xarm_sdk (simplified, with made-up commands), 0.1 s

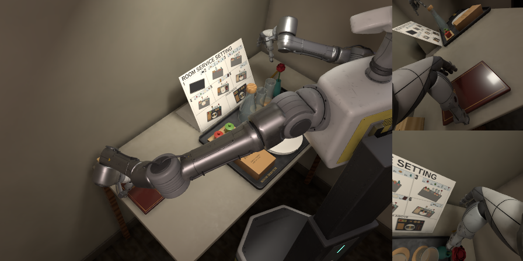R 687 -51 268, 0 0 -100, 100 0 0, 73, tips 9 -10 133, 16 112 134, 7 47 80, -11 44 71. L 319 683 41, 1 -2 -100, -42 91 -2, 104, tips 8 17 129, 25 -117 133, 7 -119 132, -11 -120 128. Base. Camera -421 700 1282, 59 -22 -78, -34 -94 0
right.set_servo_cartesian([687.4, -51.2, 267.7, 179.7, 0.1, 90.1])
right.set_gripper_position(602)
right.move_thumb(8.7, -10.2, 133.0)
right.move_index(16.2, 111.9, 134.3)
right.move_middle(6.9, 47.0, 80.3)
right.move_ring(-11.0, 43.5, 71.1)
left.set_servo_cartesian([318.5, 683.0, 41.0, -178.7, -0.1, -155.4])
left.set_gripper_position(850)
left.move_thumb(8.0, 16.8, 129.4)
left.move_index(25.0, -117.2, 132.5)
left.move_middle(6.7, -119.3, 131.9)
left.move_ring(-11.3, -120.0, 127.6)
base.move(0.0, 0.0, 0.0)

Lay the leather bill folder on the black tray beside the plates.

right.set_servo_cartesian([687.9, -50.9, 267.5, 179.7, 0.1, 90.1])
right.set_gripper_position(603)
right.move_thumb(8.3, -10.2, 132.9)
right.move_index(16.3, 111.9, 134.3)
right.move_middle(6.9, 47.1, 79.9)
right.move_ring(-11.0, 43.5, 71.2)
left.set_servo_cartesian([318.4, 683.7, 22.4, -178.7, -0.2, -155.4])
left.move_thumb(9.0, 11.8, 132.4)
left.move_index(25.0, -111.2, 135.5)
left.move_middle(6.8, -114.3, 134.9)
left.move_ring(-11.3, -115.0, 130.6)
